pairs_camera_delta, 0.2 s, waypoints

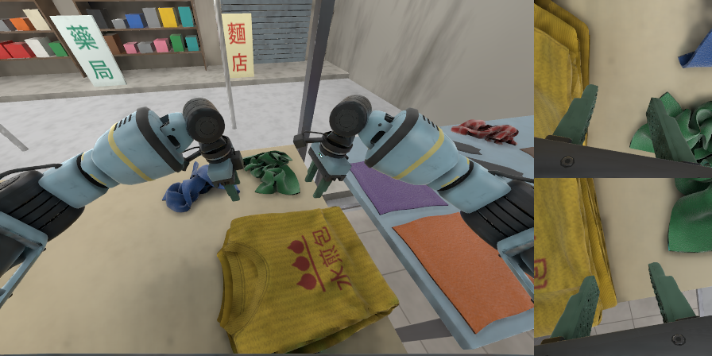R 131 22 507, -19 71 67, -22 -70 68, 50. L -88 29 501, 18 68 71, -9 -71 70, 50. Base. Head 0 45. Camera 1299, 0 -71 -71

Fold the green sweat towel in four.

R: position x=-15 y=-22 z=+64 rotation rx=+2.4 ry=-0.1 rz=-1.7 | L: position x=+45 y=-21 z=+62 rotation rx=+2.5 ry=+6.9 rz=+1.7 | base forward=+0 left=+0 turn_left=+0.0 | head pan=+0.0 tilt=+0.1
